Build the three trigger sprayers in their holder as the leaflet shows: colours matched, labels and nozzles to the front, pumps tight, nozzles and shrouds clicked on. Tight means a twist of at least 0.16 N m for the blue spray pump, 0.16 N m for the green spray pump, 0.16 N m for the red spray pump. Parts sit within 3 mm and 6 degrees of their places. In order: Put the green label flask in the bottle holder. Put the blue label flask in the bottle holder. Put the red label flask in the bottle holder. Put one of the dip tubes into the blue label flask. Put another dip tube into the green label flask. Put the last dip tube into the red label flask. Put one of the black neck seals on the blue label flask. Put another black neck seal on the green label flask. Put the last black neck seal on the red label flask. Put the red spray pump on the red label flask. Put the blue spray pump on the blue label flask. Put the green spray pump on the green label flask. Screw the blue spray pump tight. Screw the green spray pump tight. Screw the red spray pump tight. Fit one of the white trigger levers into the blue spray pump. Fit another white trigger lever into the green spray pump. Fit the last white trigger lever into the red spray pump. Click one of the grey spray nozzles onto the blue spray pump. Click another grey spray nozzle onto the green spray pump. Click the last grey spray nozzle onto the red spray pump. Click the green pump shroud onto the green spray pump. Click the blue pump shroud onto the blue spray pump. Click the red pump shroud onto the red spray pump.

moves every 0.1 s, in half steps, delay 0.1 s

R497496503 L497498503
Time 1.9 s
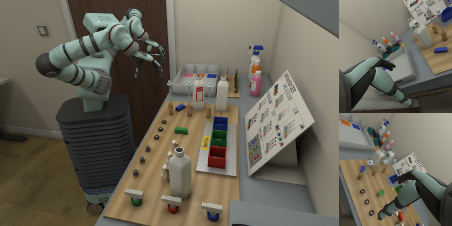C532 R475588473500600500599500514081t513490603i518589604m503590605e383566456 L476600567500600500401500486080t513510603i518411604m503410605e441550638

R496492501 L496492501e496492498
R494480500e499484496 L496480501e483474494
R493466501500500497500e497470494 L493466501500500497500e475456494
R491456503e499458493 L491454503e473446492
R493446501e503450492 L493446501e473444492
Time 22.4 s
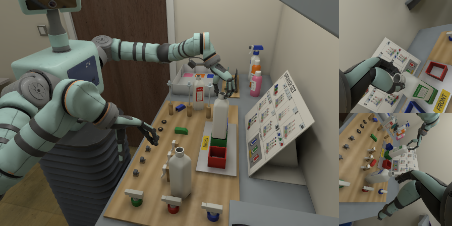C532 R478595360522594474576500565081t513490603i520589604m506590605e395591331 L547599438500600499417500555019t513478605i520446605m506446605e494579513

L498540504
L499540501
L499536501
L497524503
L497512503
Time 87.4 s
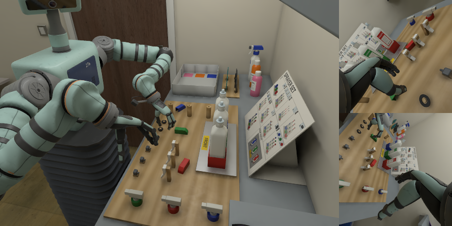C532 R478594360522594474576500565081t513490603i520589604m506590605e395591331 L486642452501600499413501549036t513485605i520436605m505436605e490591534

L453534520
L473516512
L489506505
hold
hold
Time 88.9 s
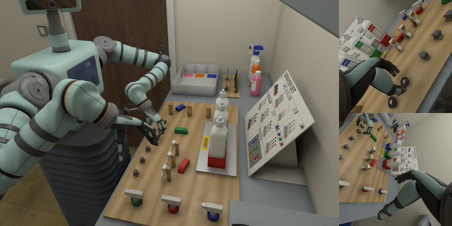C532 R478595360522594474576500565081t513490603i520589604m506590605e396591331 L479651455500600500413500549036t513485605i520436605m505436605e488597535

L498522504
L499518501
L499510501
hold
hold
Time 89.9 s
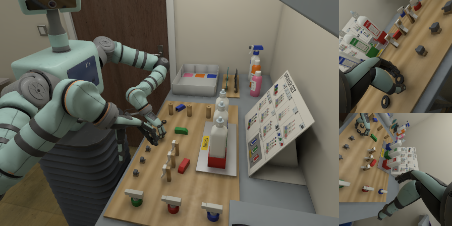C532 R478595360522594474576500565081t513490603i520589604m506590605e396591331 L479656455500600500413500549027t513480605i520441605m505440605e486601536

Lt500495500i500506500m500505500
Lt500495500i500506500m500505500
Lt500501500i500501500m500505500
Lt500496499i499503499m500501499
L498494504i499502499
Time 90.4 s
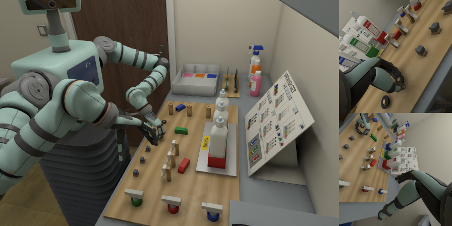C532 R478595360522594474576500565081t513490603i520589604m506590605e396591331 L479656455500600500413500549021t513479605i520445606m505446606e486601536

L500490503
L506478503
L515462505
L531444506e514448512
L551428510e516430520
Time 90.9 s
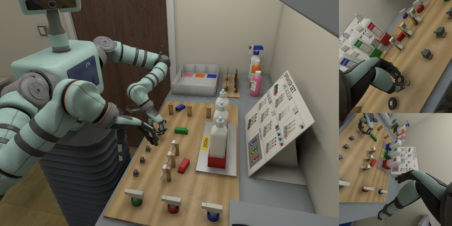C532 R478594360522594474576500565081t513490603i520589604m506590605e395591331 L483648455500600500413500549021t512478605i520445606m505445605e488594537

L566420514
L573416516
L577412518
L579412519
L580414518
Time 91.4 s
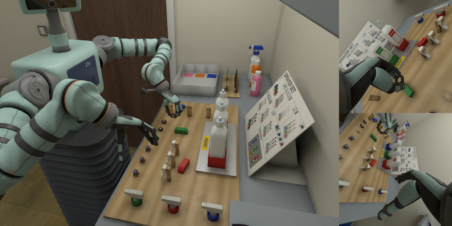C532 R478595360522594474576500565081t513490603i520589604m506590605e395591331 L502627459500600500413500549021t512478605i520445606m505445605e490578544

L583418518
L587422516
L592428515
L597436515
L602444514
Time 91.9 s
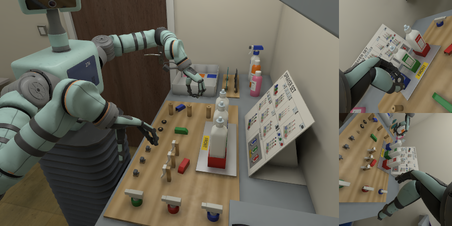C532 R478594360522594474576500565081t513490603i520589604m506590605e395591331 L529605463499600500413499549021t512478605i520445606m505445605e489565547

L600456510
L595468507
L578478506
L552488506
L528494504
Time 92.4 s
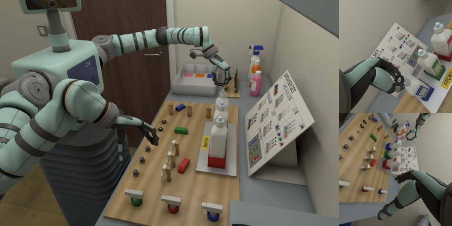C532 R478595360522594474576500565081t513490603i520589604m506590605e395591331 L552597464499600500413499549021t512478605i520445606m505445605e492564539

hold
hold
hold
hold
Lt502496499
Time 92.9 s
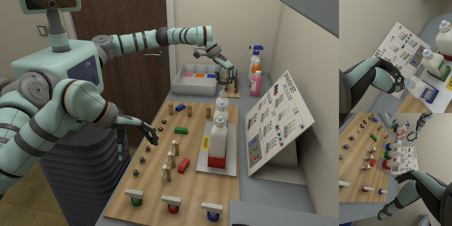C532 R478594360522594474576500565081t513490603i520589604m506590605e395591331 L554597465500600500413500549021t512478605i520445606m505445605e492564537

hold
hold
L499502501
L499508501499500501500
L499516501496500504500
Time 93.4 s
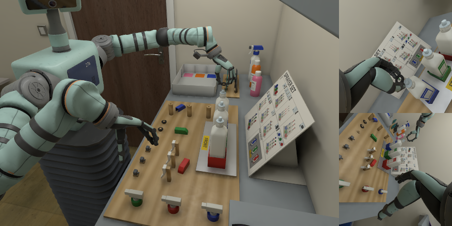C532 R478594360522594474576500565081t513490603i520589604m506590605e395591331 L554598464500600500413500549020t514478605i520445606m505445605e492564537

L499520501496500504500
L499518501497500503500
L499514501497500503500t499497499
L497512503
L497510503
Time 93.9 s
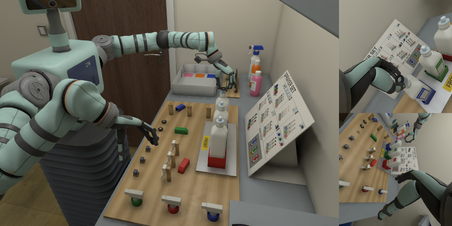C532 R478595360522594474576500565081t513490603i520589604m506590605e395591331 L554603464496600497413498549021t513478605i520445606m505445605e492567537

L497510503
L499510501
L499508501
L497504503
L497500503
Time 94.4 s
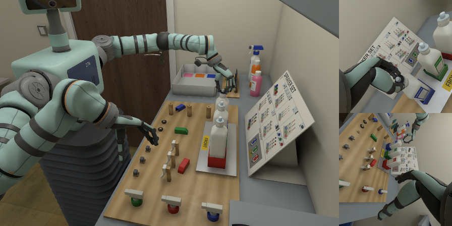C532 R478595360522594474576500565081t513490603i520589604m506590605e395591331 L554606464496600497413498549021t513478604i520445606m505445605e492569537

hold
hold
Lt500498500i500501500
Lt500501500i500501500m500501500
Li500499500m500499500
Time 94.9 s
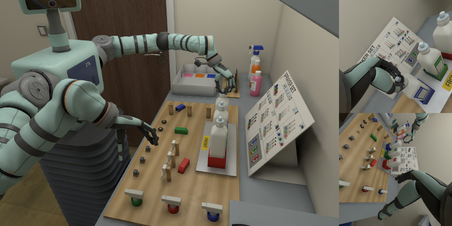C532 R478595360522594474576500565081t513490603i520589604m506590605e395591331 L554607464497600497413499549021t513478604i520444606m505445605e492569538

Lt500502500i500498500m500498500
Lt500502500i500497500m500497500
Lt500503500i500497500m500496500
Lt500505500i500493500m500494500
hold
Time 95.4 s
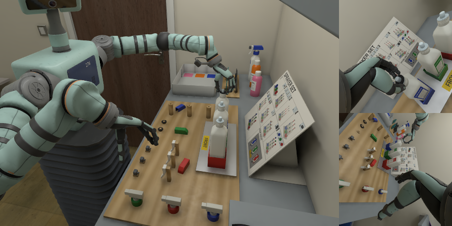C532 R478594360522594474576500565081t513490603i520589604m506590605e395591331 L554607464497600497413499549029t512482604i520440606m506440605e492569538

hold
hold
Lm500499500
hold
L499494501
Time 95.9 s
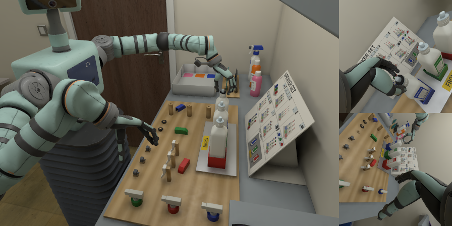C532 R478595360522594474576500565081t513490603i520589604m506590605e395591331 L554607464497600497413499549036t512485604i520436606m506437605e492569538

L497486503i500501499
L489476505500502500500
L474466508500506500500
L453468509501512499500
L429480512501516499500
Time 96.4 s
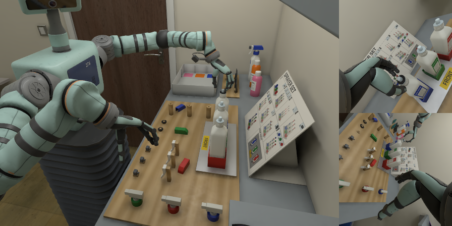C532 R478595360522594474576500565081t513490603i520589604m506590605e395591331 L550601465497600497414499552036t512485604i520437605m506436605e492567540

L412504515500518500500
L402528513500518500500
L402546510501518501500
L405558510501516501500
L408566508501514501500
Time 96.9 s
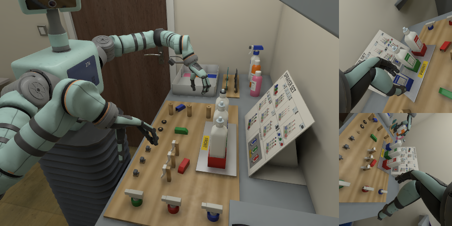C532 R477594360522594474576500565081t513490603i520589604m506590605e395591331 L526608468499600499424500565036t512485604i520437605m506436605e486568553

L409570506501514501500
L412572506501514501500
L414574508500514500500
L415574506500516500500
L418576506500516500500
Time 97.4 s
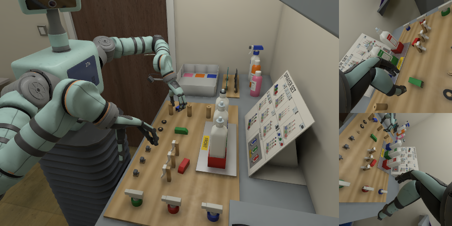C532 R478594360522594474576500565081t513490603i520589604m506590605e395591331 L502628470499600499433500574036t512485604i520437605m506436605e481578561

L423572507500518500500
L431566505500520500500
L446550504500518500500
L466532502500514500500
L482516501500508500500
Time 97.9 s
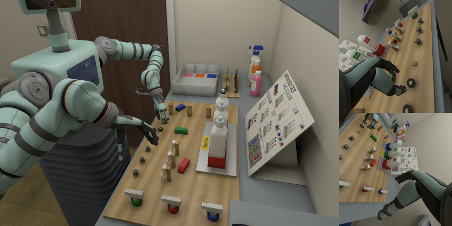C532 R478594360522594474576500565081t513490603i520589604m506590605e396591331 L485645471500600500446500584036t512485604i520437605m506436605e476591564

L490506501500504500500
hold
hold
hold
hold
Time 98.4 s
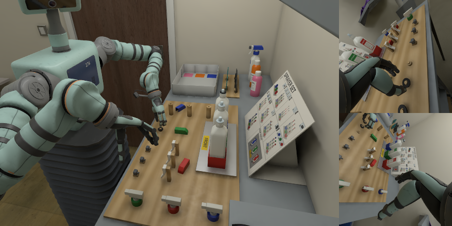C532 R478594360522594474576500565081t513490603i520589604m506590605e396591331 L483647471500600500449500586036t512485604i520437605m506436605e475593565

hold
hold
hold
hold
L500498500
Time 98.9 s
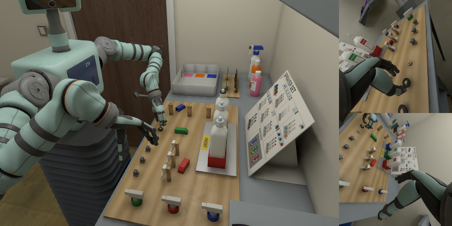C532 R478594360522594474576500565081t513490603i520589604m506590605e396591331 L483647471500600500449500586036t512485604i520437605m506436605e475593565

hold
hold
hold
L499502501
L499508501
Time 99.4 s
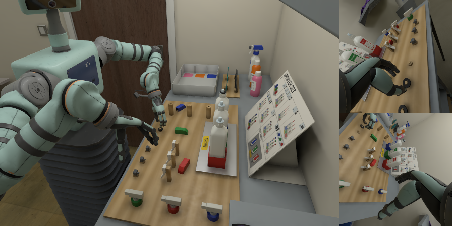C532 R478594360522594474576500565081t513490603i520589604m506590605e396591331 L483648470500600500449500586036t512485604i520437605m506436605e475593564

L499518501
L500524500
L501526501
L499524501
L499518501
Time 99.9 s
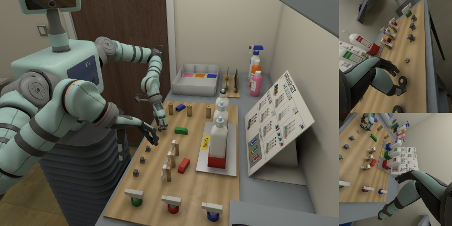C532 R478594360522594474576500565081t513490603i520589604m506590605e396591331 L484654470500600500449500586036t512485604i520437605m506436605e474597564

L499510501
hold
hold
hold
Lt500495500i500504500m500505500
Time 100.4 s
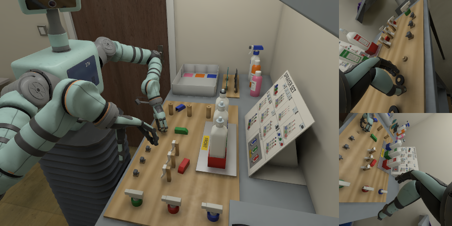C532 R478594360522594474576500565081t513490603i520589604m506590605e396591331 L484656470500600500449500586036t512485604i520437605m506436605e473599564

hold
Lt500495500m500505500
Lt500496500i500504500m500505500
Lt500496500m500505500
Lt500496500i500504500m500505500
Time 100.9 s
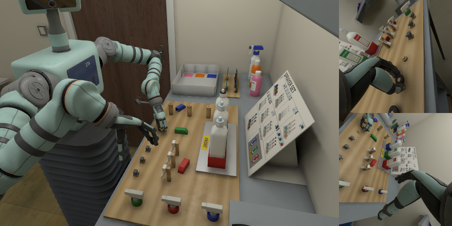C532 R478594360522594474576500565081t513490603i520589604m506590605e396591331 L484656470500600500449500586024t512479605i520442605m506443605e473599564

Lt501500500i500504500m500505500
Lt500501500m499500500
Lt500497499i500499500m500501499
Lt500495499
L499496501t500494499i500499500
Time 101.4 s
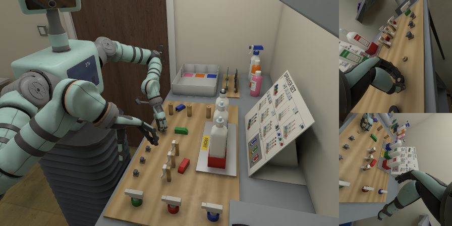C532 R478594360522594474576500565081t513490603i520589604m506590605e396591331 L484656470500600500449500586021t513479605i520444605m505446605e473599564

L499490501t500496500m500502500
L504478499
L511462495
L526444487
L542430477
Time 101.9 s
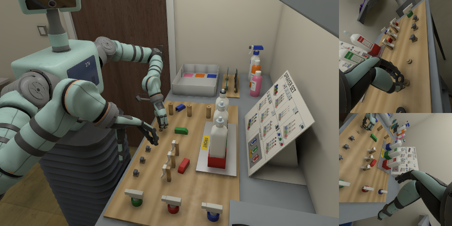C532 R478594360522594474576500565081t513490603i520589604m506590605e396591331 L487648469500600500449500586020t513477605i520443605m505445606e476594563

L555420470
L562414466
L566410465
L567412464
L567414464
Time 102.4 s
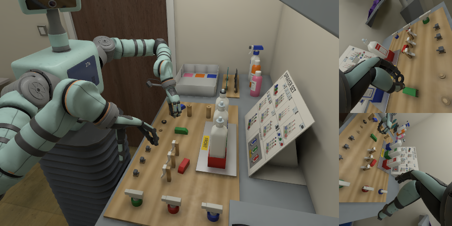C532 R478595360522594474576500565081t513490603i520589604m506590605e396591331 L503628460500600500449500586020t513477605i520443605m505445606e484582555

L569416462
L575422462
L580428460
L585436458
L590444458
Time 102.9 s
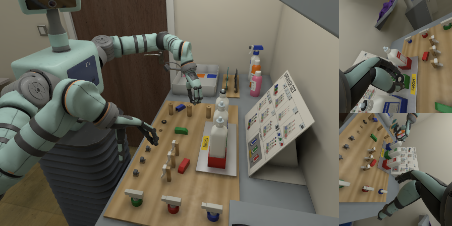C532 R478594360522594474576500565081t513490603i520589604m506590605e395591331 L524607449499600500449500586020t513477605i520443605m505445606e491570541

L590456461
L583468465500498497500
L567478472
L547488483
L527494494
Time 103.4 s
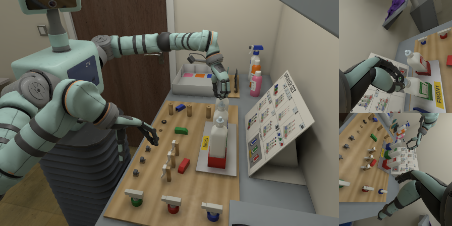C532 R478595360522594474576500565081t513490603i520589604m506590605e395591331 L547597438499600500449499586020t513477605i520443605m505445606e495566517

hold
hold
hold
hold
hold
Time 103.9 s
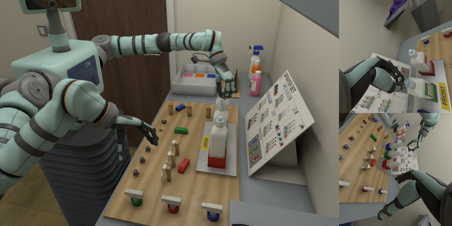C532 R478594360522594474576500565081t513490603i520589604m506590605e395591331 L548597437500600500449500586020t513477605i520443605m505445606e495566516

hold
hold
hold
hold
hold
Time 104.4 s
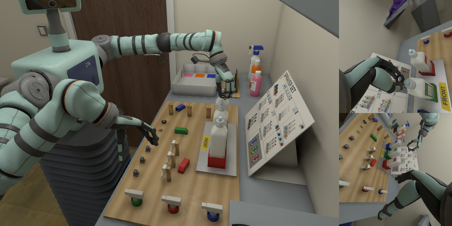C532 R478595360522594474576500565081t513490603i520589604m506590605e395591331 L548598437500600500449500586020t513477605i520443605m505445606e495566516

hold
L498496504
hold
hold
hold
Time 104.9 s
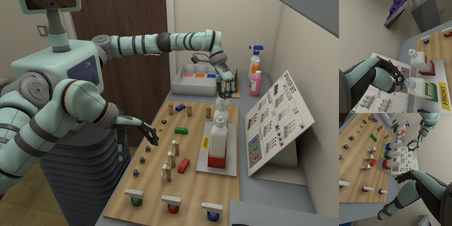C532 R478595360522594474576500565081t513490603i520589604m506590605e395591331 L548597438500600500449500586020t513477605i520443605m505445606e495566517

L497502503
L496508504
L496514504
L497518506497500500500
L496516504
